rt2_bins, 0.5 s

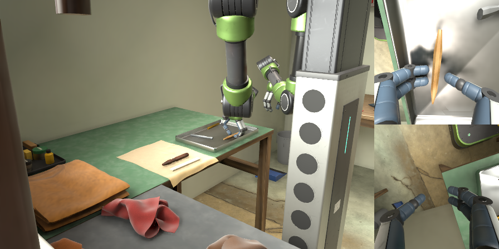R 344 -506 106, 0 -1 -100, 22 98 -1, 44, tips 0 -31 145, 12 30 147, -12 30 147. L 398 -237 7, 0 -1 -100, 100 -3 0, 26, tips 0 22 130, 12 -21 131, -12 -21 131. Base. Camera -468 974 534, 66 -69 -30, -72 -69 -1

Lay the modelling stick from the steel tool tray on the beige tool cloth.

0 128 128 128 128 128 128 167 128 128 128 128 128 128 128 128 128 128 128 126 128 128 128 202 128 128 128 128 128 128 128 128 128 128 128 128
